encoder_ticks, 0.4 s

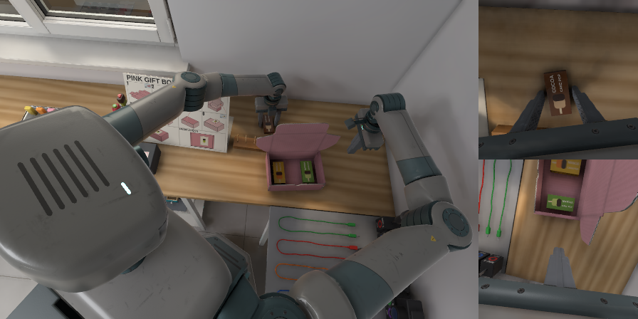R joints 73 33 -80 76 76 -88 -84, 710 -242 186, -1 0 -100, 81 59 0, 0. L joints 66 9 -90 43 76 -70 75, 739 115 15, 0 0 -100, 63 -78 0, 61. Torso joints 857. Base. Camera 107 -161 1056, 35 24 -90, 57 -82 0
2882,2419,1143,2909,2915,1050,1094,0,2801,2154,1019,2538,2918,1255,2906,61,857,0,0,2048

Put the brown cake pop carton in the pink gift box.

2882,2419,1143,2908,2915,1049,1094,2,2800,2153,1019,2535,2918,1255,2904,55,857,0,0,2048
